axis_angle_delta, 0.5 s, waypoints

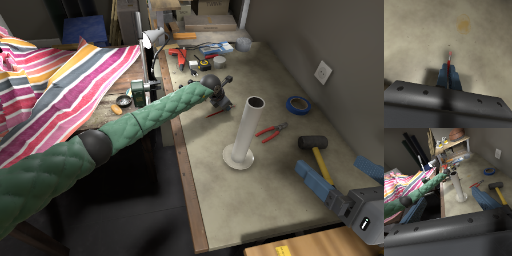R 613 -130 447, 63 68 -37, 69 -72 -13, 110. L 1070 237 16, 49 -26 -83, -47 -88 0, 6. Camera 318 -35 761, 55 34 -76, 55 -83 3

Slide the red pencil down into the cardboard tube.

right position: 0.0 0.0 0.0; rotation: -0.73 -0.67 -0.12 0.1
left position: -0.2 0.0 5.5; rotation: -0.60 -0.75 -0.28 1.7; gripper: 0.6
